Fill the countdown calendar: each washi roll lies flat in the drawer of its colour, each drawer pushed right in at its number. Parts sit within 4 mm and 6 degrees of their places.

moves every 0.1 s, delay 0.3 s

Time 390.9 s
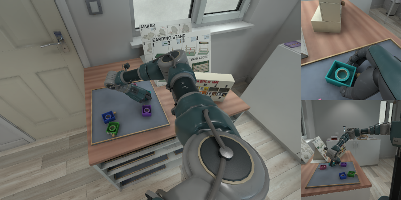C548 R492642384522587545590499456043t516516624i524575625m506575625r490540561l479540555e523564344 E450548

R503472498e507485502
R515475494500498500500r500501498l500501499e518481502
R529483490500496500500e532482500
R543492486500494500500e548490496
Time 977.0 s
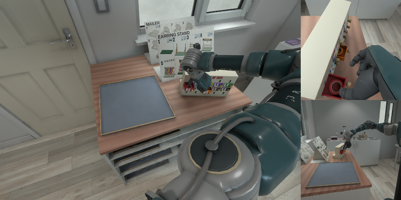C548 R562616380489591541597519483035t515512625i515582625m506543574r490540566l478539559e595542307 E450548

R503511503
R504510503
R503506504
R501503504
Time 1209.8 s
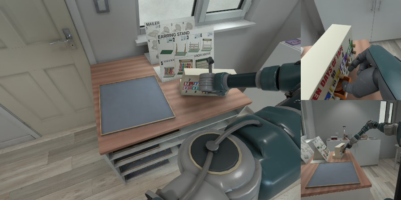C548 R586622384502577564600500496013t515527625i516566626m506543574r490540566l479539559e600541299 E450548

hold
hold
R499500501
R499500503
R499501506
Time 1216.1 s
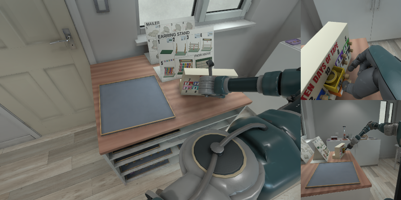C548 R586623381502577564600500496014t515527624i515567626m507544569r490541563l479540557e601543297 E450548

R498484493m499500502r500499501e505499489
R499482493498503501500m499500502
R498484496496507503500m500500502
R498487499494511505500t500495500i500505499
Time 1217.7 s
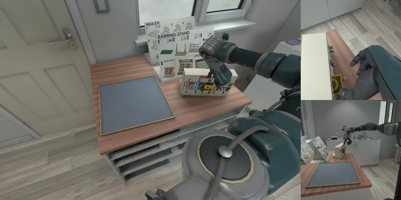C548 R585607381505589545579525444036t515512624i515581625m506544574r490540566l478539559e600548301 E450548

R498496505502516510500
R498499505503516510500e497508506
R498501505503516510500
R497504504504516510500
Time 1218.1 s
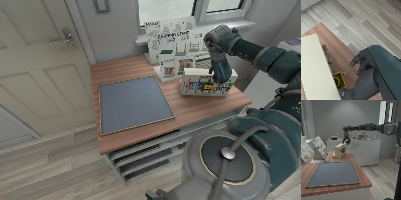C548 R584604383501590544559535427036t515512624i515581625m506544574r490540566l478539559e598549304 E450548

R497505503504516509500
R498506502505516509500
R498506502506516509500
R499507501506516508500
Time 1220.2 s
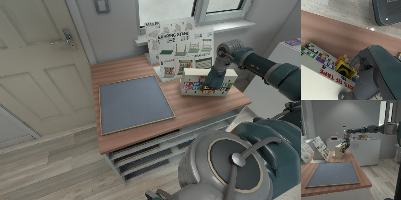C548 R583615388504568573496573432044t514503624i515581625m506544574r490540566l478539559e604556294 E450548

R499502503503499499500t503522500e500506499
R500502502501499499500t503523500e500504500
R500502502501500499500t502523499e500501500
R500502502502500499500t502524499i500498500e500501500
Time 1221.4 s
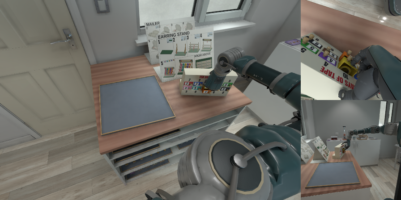C548 R583615389503555583498583445041t515508624i515585625m506544574r490540566l478539559e606558288 E450548

R500505500502500499500t503527496
R500505500503500499500i500490500
R500505500503500500500t502527496
R500505500502500500500i501490500
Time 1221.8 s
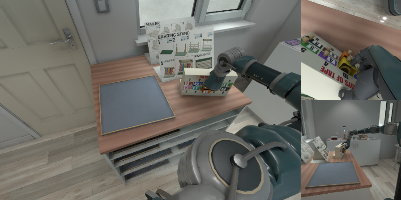C548 R583615389503555584498584445040t515509624i515584625m506544574r490540566l478539559e606558288 E450548

Rt502527496i501490500
Rt503528496
Ri501490500
Rt503529496
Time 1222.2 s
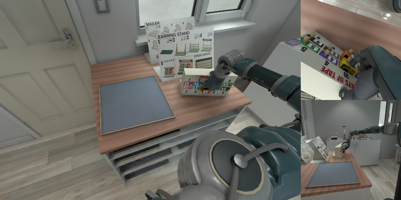C548 R583615390503551586499586449039t515510624i515583625m506544574r490540566l478539559e607558286 E450548

R499505500501501500500t503529495
R500505500504501500500
R500506501506500499500t503529495i501490499
R500506501506500499500t503529495
R500506501506500499500t503529495
R500506501507500499500
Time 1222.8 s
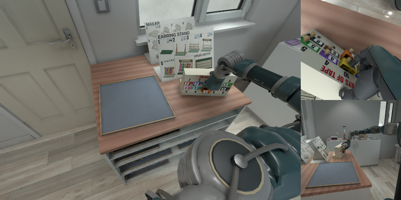C548 R583615390503548588498588452037t515511624i515582626m506544574r490540566l478539559e607558285 E450548

R500506501508500500500t503529495
R500506501508501500500i501492499
R500506501507501499500
R500506501507500499500
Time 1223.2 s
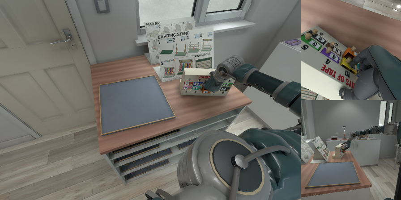C548 R583615391503539592499592461036t515512624i515581625m506544574r490540566l478539559e608560283 E450548

R500506500507500500500
R500505500
Ri500493500
hold
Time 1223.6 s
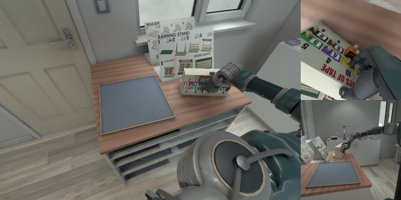C548 R583615392504528596500596472035t515512624i515580625m506544574r490540566l478539559e608562280 E450548

Ri500494500
R500504499499500499500
R500503499495500500500
R500499498492500500500t503525495i501496500
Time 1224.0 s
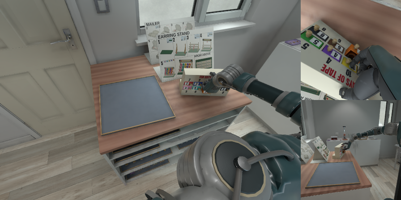C548 R583616392504525597499597475035t515513625i515580625m506544574r490540566l478539559e608563279 E450548

R500493498490500500500e498494510
R501490498488501500500t502522495i500502500
R500489498489501500500t502518496i499506500
R499491497491500500500t502511497i499506500
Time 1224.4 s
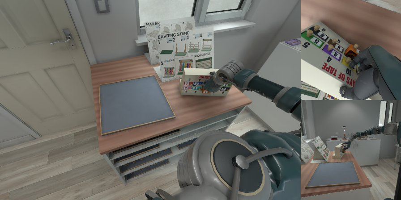C548 R583614391503532595499595468029t516516624i516576625m506544574r490540566l478539559e608561280 E450548

Rt501505499
Rt500499501i500502500
Rt500494502
Rt500491502
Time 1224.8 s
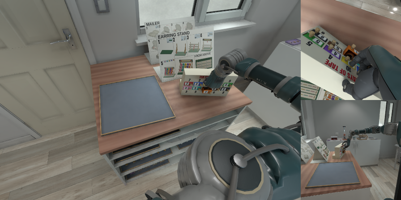C548 R583611391503545589499589455018t517530621i515582625m506544574r490540566l478539559e607558284 E450548

Rt499488502
Rt498487501
Rt499490500
hold
Rt500498500i500499500
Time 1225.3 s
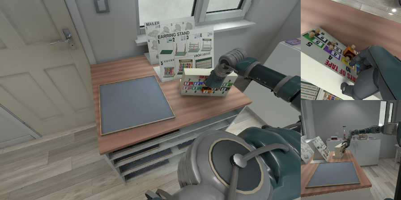C548 R583611390503545589499589455028t516520624i515583625m506544574r490540566l478539559e607558284 E450548

R499498500t500494500i500505500
R499497500t500489500i500511500
R499495499t500487500i500513500
R499492499i500508500
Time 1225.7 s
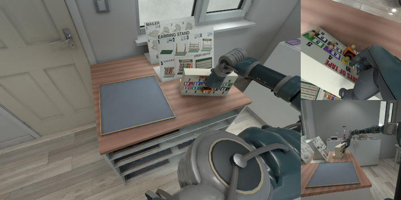C548 R583611390503545589499589455038t515511624i515583625m506544574r490540566l478539559e607558284 E450548

R499491499499500500500t500496500
R499493498
R498496498497500500500
R498499497496500500500
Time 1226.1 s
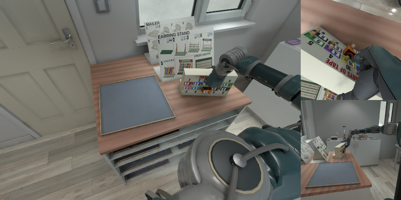C548 R583609390503545589499589455057t515498624i515596625m506544574r490540566l478539559e607557284 E450548

R498500496495500500500
R499501496495500500500
R499501496495500500500
R498501496496500500500
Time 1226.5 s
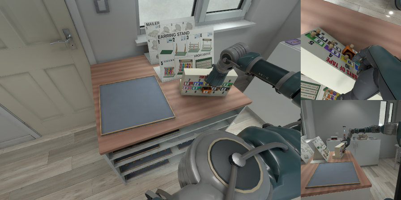C548 R583607390503549587499587451058t515497624i515597625m506544574r490540566l478539559e607556285 E450548

R498500497497500500500
R499500498498500500500
hold
hold
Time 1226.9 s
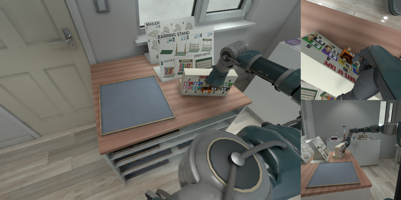C548 R583608388503554584499584446058t515497624i515597625m506544574r490540566l478539559e606555286 E450548

R499501499
R499504499
R499507499
R499510499
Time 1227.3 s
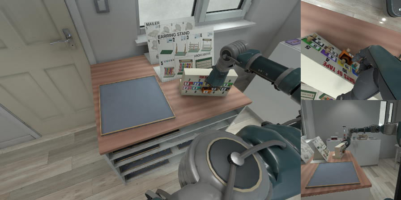C548 R583608388503556583499583444058t515497624i515597625m506544574r490540566l478539559e606555286 E450548

R499511499
R499511499e499506502
R500508499
R500505499
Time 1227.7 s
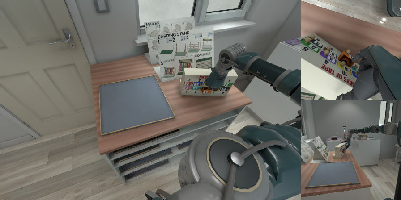C548 R583612387503556583499583444058t515497624i515597625m506544574r490540566l478539559e606555286 E450548

R499502499
hold
hold
hold
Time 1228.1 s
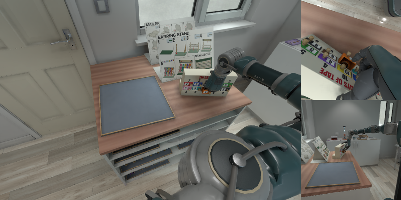C548 R583616387503556583499583444058t515497624i515597625m506544574r490540566l478539559e606557286 E450548

R499503499
R499506500501500499500
R499509500503500499500
R499511499504500500500
R499512498504500500500
R499512498504500500500t500505501
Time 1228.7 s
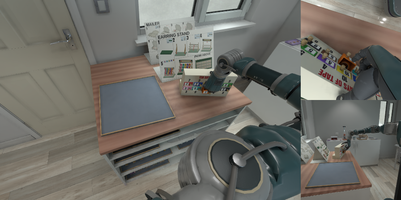C548 R583617387504556583499583444058t515497624i515597625m506544574r490540566l478539559e606557287 E450548

R499511499503500500500t500508502
R499510499502500500500t499512502
R500507500502500499500t499516503
R500504501502500499500t499519503
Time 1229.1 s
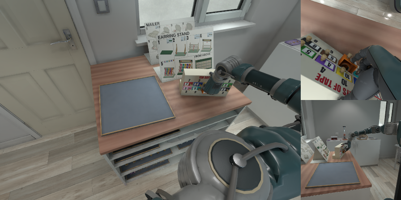C548 R583620388504549587499587451067t515488623i515597625m506544574r490540566l478539559e607558285 E450548

R499503501502500500500t499521503
R499502501501500500500t500522503
R499503501501500500500t500522502
R499504501502500500500t500522502i501496501
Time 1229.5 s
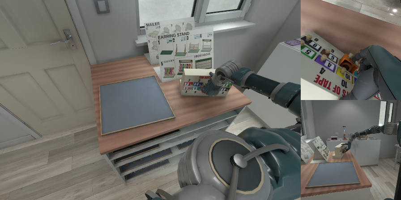C548 R583621389504544590499590456069t515487622i515597625m506544574r490540566l478539559e607559284 E450548

Rt500522501i501494501
Rt499522501i501493501
Rt499522501i501493501
Ri501492502
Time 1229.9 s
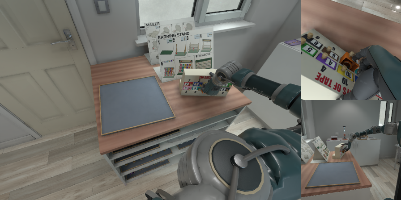C548 R583620389503541591499591459065t516492624i515601624m506544574r490540566l478539559e608559283 E450548

hold
R500505500500501500500t498522501i500491502
R500505500501501500500t498522502i500491502
R499506500502500499500i500491502
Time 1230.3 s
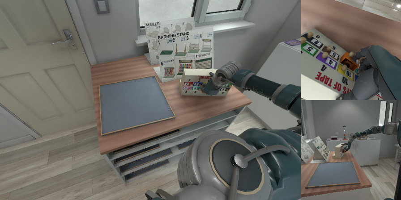C548 R583620390503540592499592460064t516493624i515600624m506544574r490540566l478539559e608559283 E450548

R499505501502500499500i501491502
hold
R499504500501500500500t498523502i501492501
hold
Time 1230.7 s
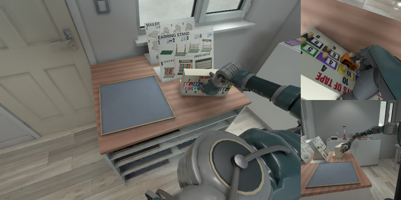C548 R583620390504538592499592462063t515492624i515598625m506544574r490540566l478539559e608560282 E450548

Rt499524502
hold
R499504501502500499500t499525503
R499505501504500499500
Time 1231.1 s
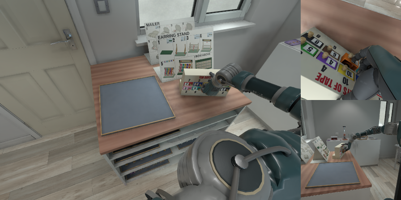C548 R583621390503536593498593464063t515492623i515596625m506544574r490540566l478539559e608560282 E450548

R499505502505500499500e500509497
R499505502505500499500
R499505502505500499500
R499505502505500499500
R499505502505500499500t498525502
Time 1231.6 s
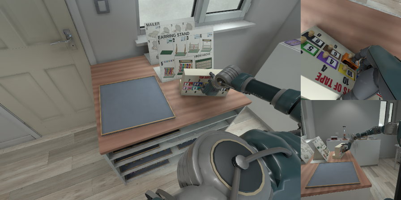C548 R583621390504532595499595468062t515493624i515596625m506544574r490540566l478539559e608561281 E450548

R499505503506500500500
R499505503506500500500t498525502
R499505502505500499500
R499505501503500499500t499525502i501494502
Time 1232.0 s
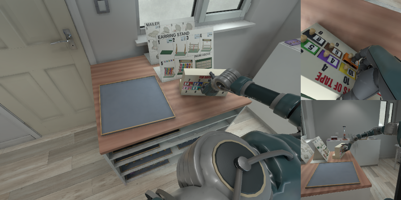C548 R583620391504525597500597475062t515493624i515596625m506544574r490540566l478539559e608564279 E450548

Rt499526501
hold
hold
R499504498498500499500i501495500
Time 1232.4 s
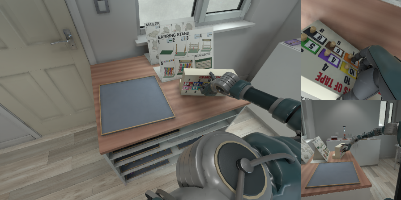C548 R583621392504519598499598481061t515494624i515595626m506544574r490540566l478539559e608566278 E450548

R499502497496500499500t498522503i500500501
R499495497495500500500i500502500
R499488498494500500500t498521503i500504500
R499486499493500500500t499518502i500504499
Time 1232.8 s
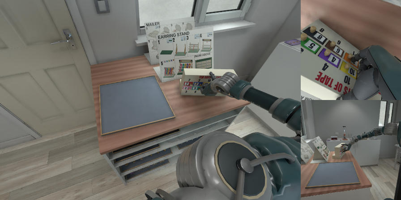C548 R583621392504519598499598481060t515494624i515594626m506544574r490540566l478539559e608566278 E450548

R498489499494500500500t500511501i500503499
R498494499t500504500
Rt500499500
R499499499499500499500t500494500
